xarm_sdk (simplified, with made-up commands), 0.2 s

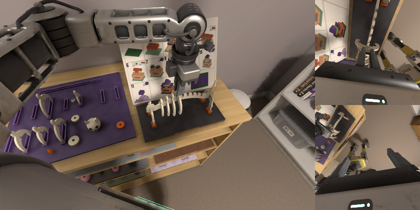R 316 -251 553, 0 0 -100, 0 -100 0, 110. L 440 46 162, 0 0 -100, -83 -55 0, 13. Base. Head 17 53. Camera 111 21 506, 58 17 -80, 29 -96 0
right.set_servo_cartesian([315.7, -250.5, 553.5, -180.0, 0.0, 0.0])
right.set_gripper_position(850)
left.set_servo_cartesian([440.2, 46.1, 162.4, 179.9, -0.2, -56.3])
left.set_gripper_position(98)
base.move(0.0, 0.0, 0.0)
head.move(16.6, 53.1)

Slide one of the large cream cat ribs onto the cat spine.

right.set_servo_cartesian([316.1, -250.5, 553.3, -180.0, 0.0, 0.0])
left.set_servo_cartesian([440.2, 46.2, 148.6, 179.9, -0.1, -56.4])
left.set_gripper_position(0)
